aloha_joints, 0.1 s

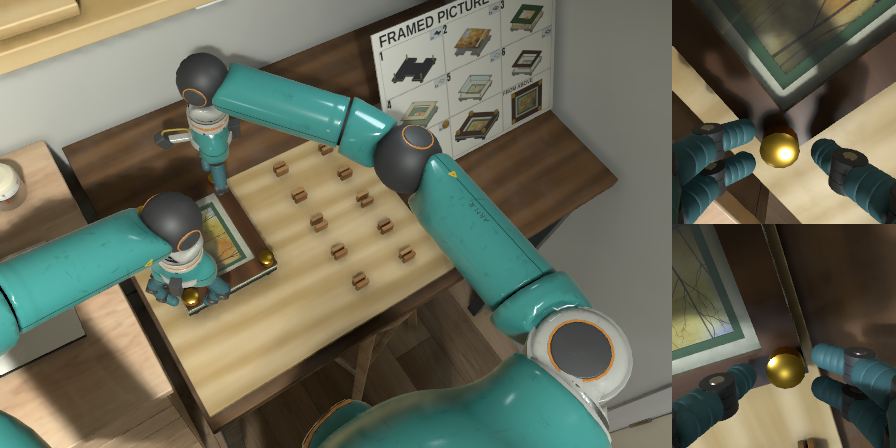R joints 107 29 -64 51 81 -94 59, 638 -60 875, 0 1 -100, 97 -26 0, 34, tips 0 -26 145, 12 25 147, -12 25 146. L joints 125 52 -99 107 -78 70 -53, 462 73 872, 1 1 -100, -65 -76 -1, 35, tips 0 26 146, 12 -26 147, -12 -26 147. Torso joints 406. Base. Camera 107 139 1728, 36 -33 -87, -54 -83 10
[2.180, 0.903, -1.724, 1.875, -1.365, 1.230, -0.921, 0.27, 0.000, 0.026, 0.146, 0.012, -0.026, 0.147, -0.012, -0.026, 0.147, 1.860, 0.513, -1.108, 0.893, 1.415, -1.648, 1.021, 0.27, 0.000, -0.026, 0.145, 0.012, 0.025, 0.147, -0.012, 0.025, 0.146, 0.406, 0.000, 0.000, 0.000]

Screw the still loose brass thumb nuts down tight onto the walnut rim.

[2.213, 0.904, -1.760, 1.878, -1.348, 1.203, -0.412, 0.28, 0.000, 0.025, 0.146, 0.012, -0.026, 0.147, -0.012, -0.025, 0.146, 1.881, 0.521, -1.148, 0.889, 1.453, -1.636, 0.507, 0.27, 0.000, -0.026, 0.145, 0.012, 0.025, 0.146, -0.012, 0.025, 0.146, 0.405, 0.000, 0.000, 0.000]
